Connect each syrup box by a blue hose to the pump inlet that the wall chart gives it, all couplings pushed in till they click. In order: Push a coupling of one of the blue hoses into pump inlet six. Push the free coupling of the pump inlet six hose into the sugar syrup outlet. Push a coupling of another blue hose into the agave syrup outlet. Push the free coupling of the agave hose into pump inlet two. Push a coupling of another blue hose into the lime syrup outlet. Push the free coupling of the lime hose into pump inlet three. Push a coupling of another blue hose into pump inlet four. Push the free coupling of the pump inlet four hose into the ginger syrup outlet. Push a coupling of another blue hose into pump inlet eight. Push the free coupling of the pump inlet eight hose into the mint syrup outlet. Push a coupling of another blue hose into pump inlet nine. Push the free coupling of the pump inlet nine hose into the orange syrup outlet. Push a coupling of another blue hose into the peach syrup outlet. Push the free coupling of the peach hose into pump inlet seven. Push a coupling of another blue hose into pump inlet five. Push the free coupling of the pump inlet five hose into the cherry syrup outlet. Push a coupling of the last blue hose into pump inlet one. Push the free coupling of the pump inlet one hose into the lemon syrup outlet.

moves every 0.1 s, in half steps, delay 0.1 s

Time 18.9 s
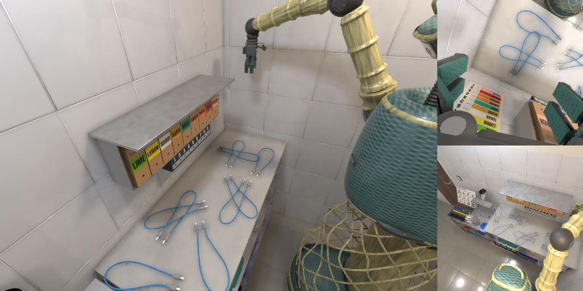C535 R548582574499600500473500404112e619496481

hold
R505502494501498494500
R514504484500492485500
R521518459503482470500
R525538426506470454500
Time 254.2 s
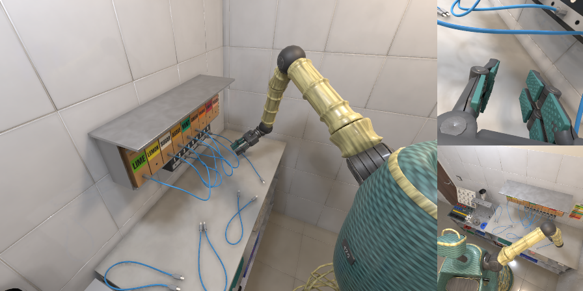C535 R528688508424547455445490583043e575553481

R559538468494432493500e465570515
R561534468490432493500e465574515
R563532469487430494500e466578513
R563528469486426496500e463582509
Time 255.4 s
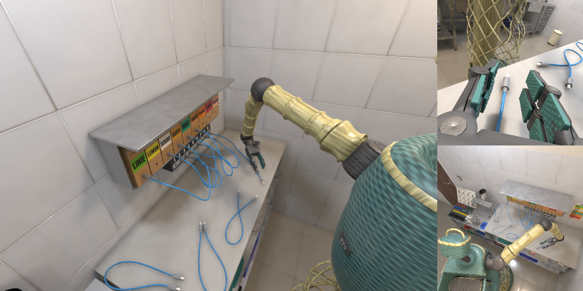C535 R561707494528537412405500469043e550580477

hold
hold
hold
hold
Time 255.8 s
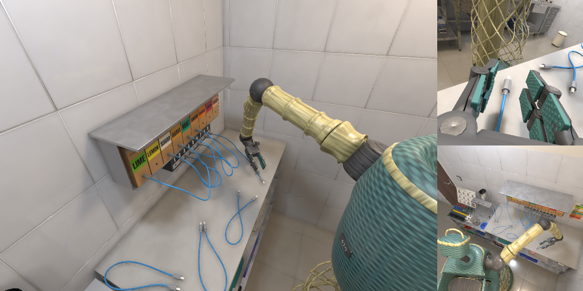C535 R560707493529537412405500469043e550580477

hold
R501502498
R500502496
hold
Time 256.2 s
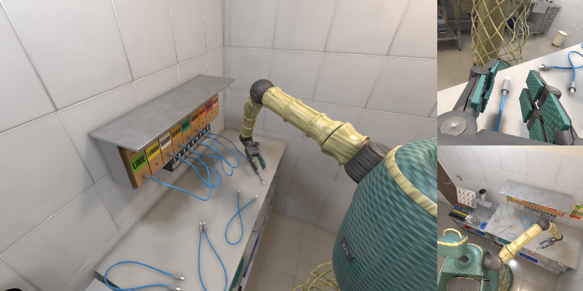C535 R560706492529537412405500469043e551582478

hold
R503506503500500500487
R505520494
R507532479499502502500
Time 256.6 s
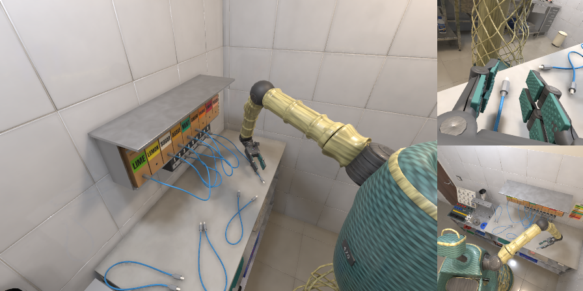C535 R560708492529537412405500468038e551585479

R510540469
R511540467502504501500
R507532470
R505522474
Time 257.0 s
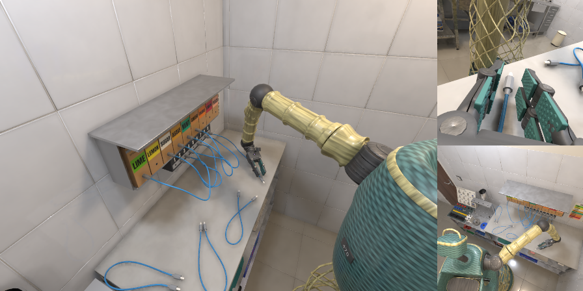C535 R562717487527537411404500471030e551589480

R503510484
hold
hold
R502498496500500500497
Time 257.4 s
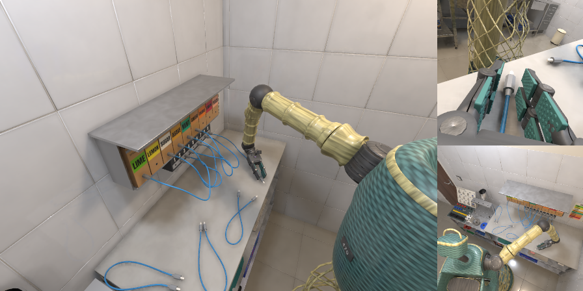C535 R563718485527538411404500471030e551588479

R502492505
R501490498
R502498486
R502510486
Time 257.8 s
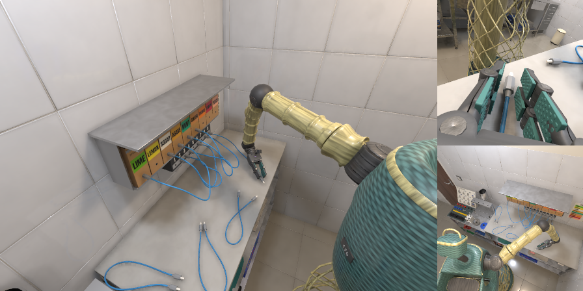C535 R563717485527538411404500471027e551587479

R502516496
R501512503500502500500
hold
hold
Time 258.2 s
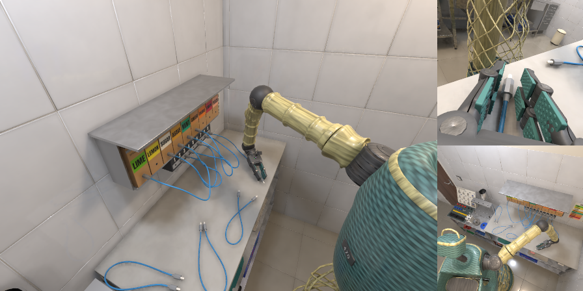C535 R563718483527537411404500471027e551590480

R501508503502500501490
R501508503503500499490
R501508503503500499490
R502508501504500502483
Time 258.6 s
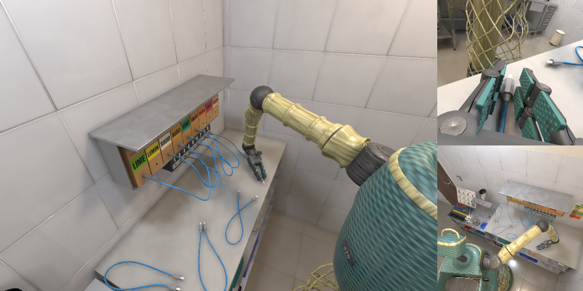C535 R563718483527536411404500471017e551590480

hold
hold
hold
hold
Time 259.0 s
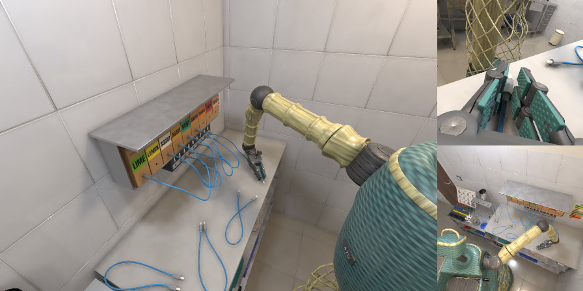C535 R563718483526536411404500472016e551590480

R499498502503504499500
R495480502503512499500e508476502
R483450508502530501500e529448509
R467420514501550503500e552428517
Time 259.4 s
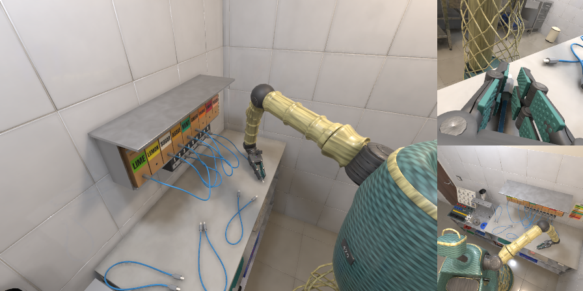C535 R561714485516538409402500482016e554584481

R453404516499562502500e564418518
R441398519497568501500e567414513
R432398519497572501500e561416506
R428402518497572503500e551420495
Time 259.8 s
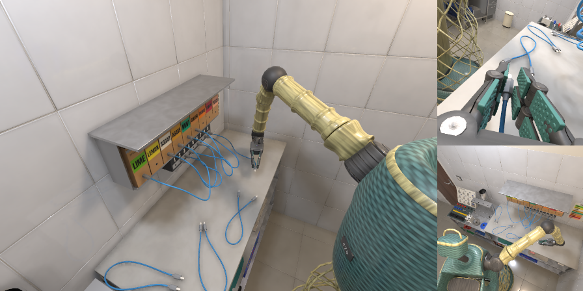C535 R549693490471537412405499531016e567563482

R427404510497570503500e542422486
R429408505497568501500e534422478
R431410501498566499500e528424473
R434414500498562499500e524428467
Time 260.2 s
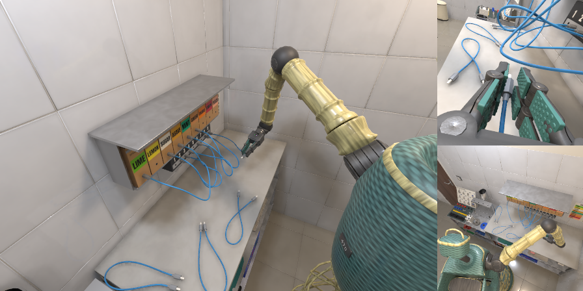C535 R534674494431535437432500574016e573542474

R437416498500560500500e521432464
R440422497501558498500
R444426498501556498500
R445432499501552498500
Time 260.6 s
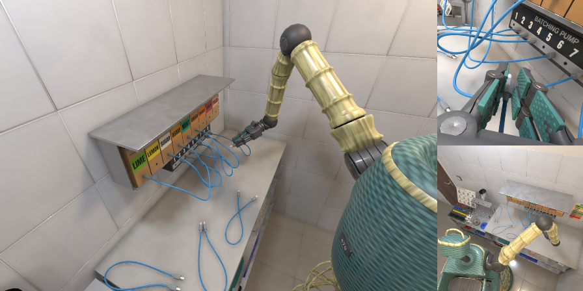C535 R521657494411536472470501595016e576522460

R448438503501548498500e503456455
R451444506503544499500e493462453
R451450511500542500500e489464451
R451456515500542500500
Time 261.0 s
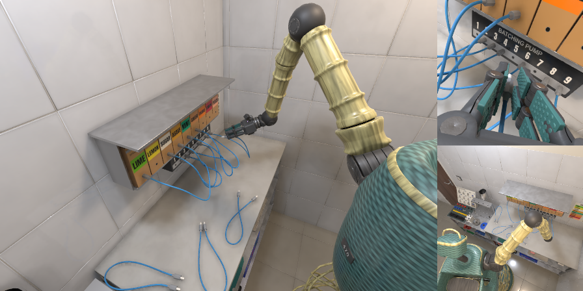C535 R510642493407537503504500600016e576510447

R452462524500542500500
R449462520500540500500
R446460508501534498500
R446464502501530498500
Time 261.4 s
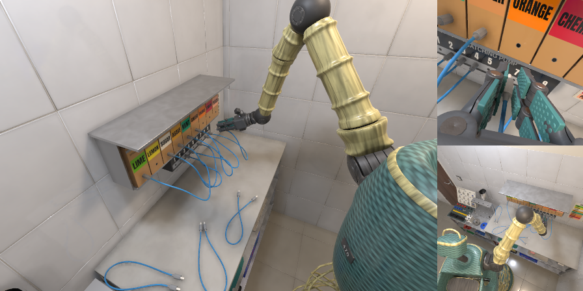C535 R500634498412538530532501595016e570503432

R453474501503522499500
R464486506502514501500
R474498512500508500500
hold
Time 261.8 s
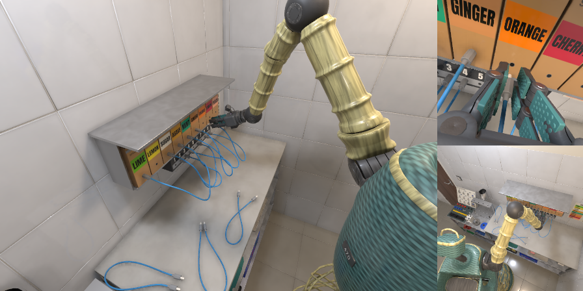C535 R492630499417538541544500590016e563502424

hold
hold
hold
hold
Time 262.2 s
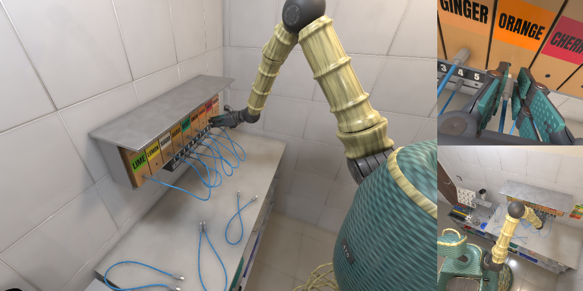C535 R491631499417538541544500590016e563502424

R500498500
R499498502
R499496497
hold
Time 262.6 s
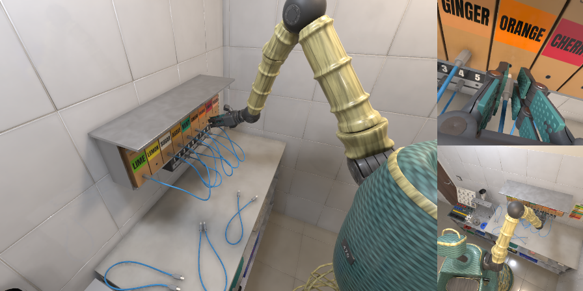C535 R491630499417538540544500590016e563502423

hold
hold
hold
hold
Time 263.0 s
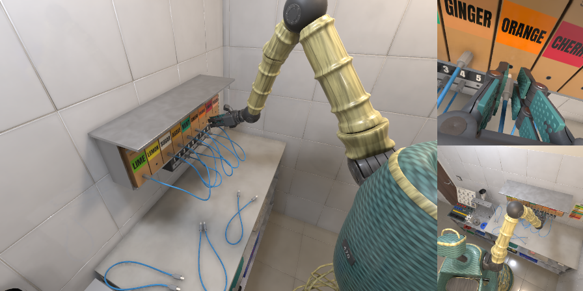C535 R491630499417538540544500590016e563502423

R501498498
hold
R493498501501500503500e488506497
R481502507504500506500e479516503
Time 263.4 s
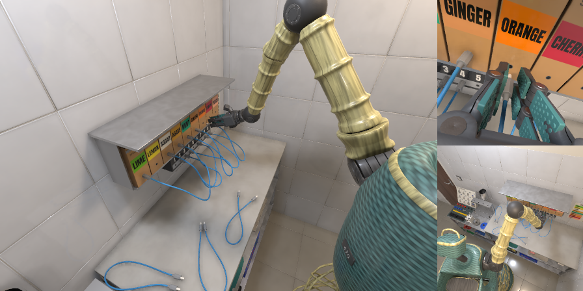C535 R491630499417537541544500590016e562503423

R476504509504500506500
R479502508
R484498506
R487496505
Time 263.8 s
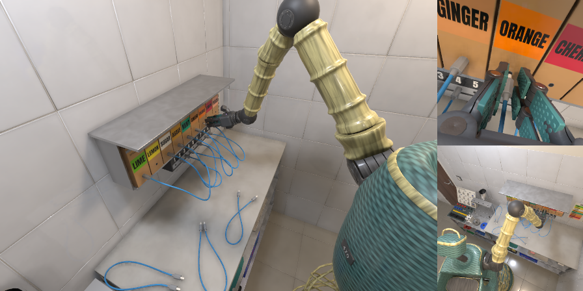C535 R486631501416534541544500590016e559505424

R489496504
hold
hold
R483498508501502503500
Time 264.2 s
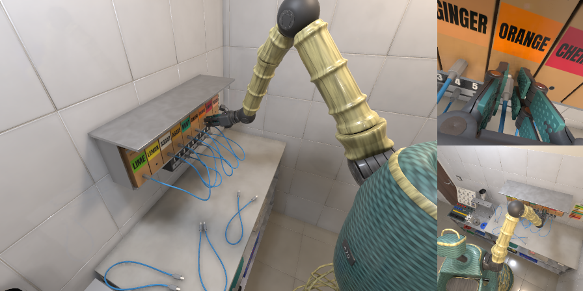C535 R485630501416535541544500590016e559505425

R472498513503502503500
R469498514
R468498516
R466500517502500505500
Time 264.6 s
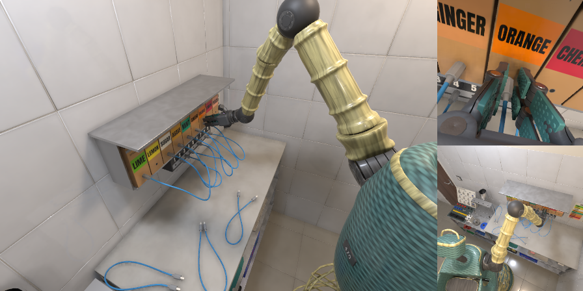C535 R484630502416536541544500590016e558506425

R466500517
hold
R467500515
R481500507
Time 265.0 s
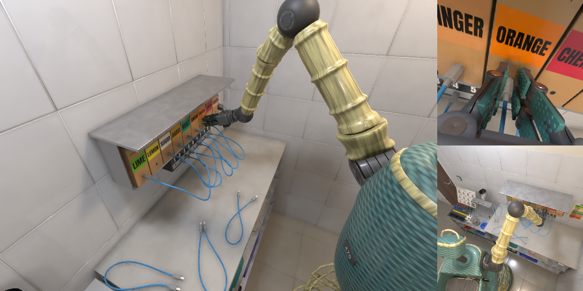C535 R483630503416536541544501590016e558506425

R492500503
R497500501
R501500498
hold
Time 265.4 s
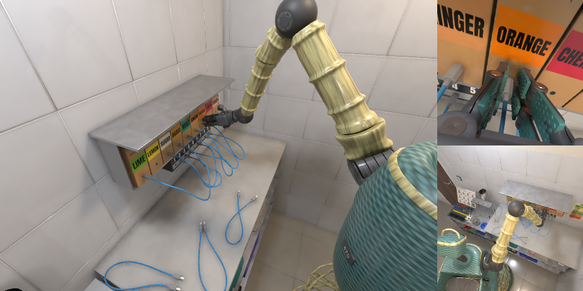C535 R483630503416534542544500590016e558506425

hold
R499500497500500500526
hold
hold
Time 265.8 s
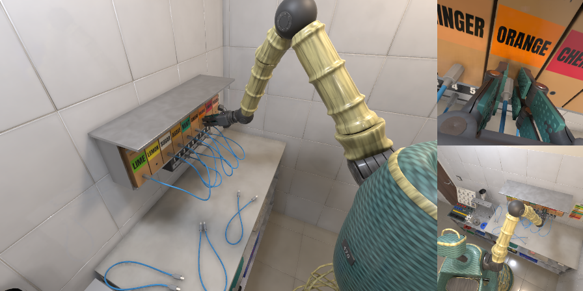C535 R483630502416534542545500590034e558506425

hold
hold
hold
R507496494
